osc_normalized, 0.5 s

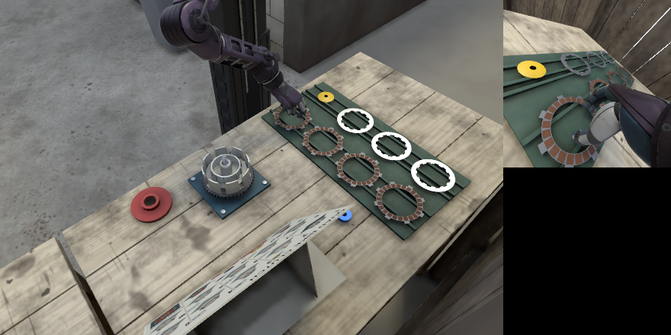R 294 -215 47, -2 15 -99, 100 8 -1, 42, tips 13 12 105, 20 67 105, 5 67 105, -8 34 55, -18 33 50. Base. Camera 748 -906 792, -43 46 -78, 77 63 -5

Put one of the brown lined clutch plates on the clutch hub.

[0.009, -0.002, -0.002, 0.000, 0.000, 0.000, -0.07, 0.000, -0.020, 0.000, -0.012, 0.019, 0.000, -0.013, -0.052, 0.013, 0.000, -0.013, -0.038, 0.001, -0.003, -0.027, 0.000, 0.000, 0.000]
